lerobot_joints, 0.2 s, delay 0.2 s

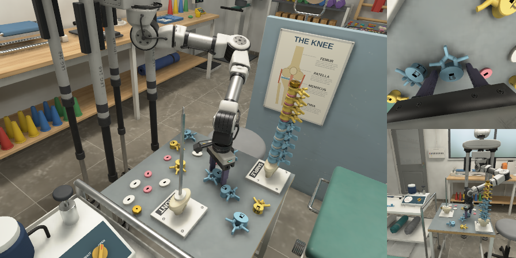R joints -36 86 113 106 101 69 47, 683 -125 740, 1 0 -100, -87 49 -1, 68. Torso joints 652. Base. Camera 977 -780 1407, -44 70 -56, 83 56 5
{"j1.pos": -36.1, "j2.pos": 86.3, "j3.pos": 112.6, "j4.pos": 106.2, "j5.pos": 100.8, "j6.pos": 69.4, "j7.pos": 46.7, "grip.pos": 62, "t1.pos": 651.7, "forward.pos": 0.0, "left.pos": 0.0, "turn_left.pos": 0.0}

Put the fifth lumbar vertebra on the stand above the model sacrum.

{"j1.pos": -36.2, "j2.pos": 86.4, "j3.pos": 112.6, "j4.pos": 106.2, "j5.pos": 100.7, "j6.pos": 69.4, "j7.pos": 47.1, "grip.pos": 45, "t1.pos": 651.7, "forward.pos": 0.0, "left.pos": 0.0, "turn_left.pos": 0.0}
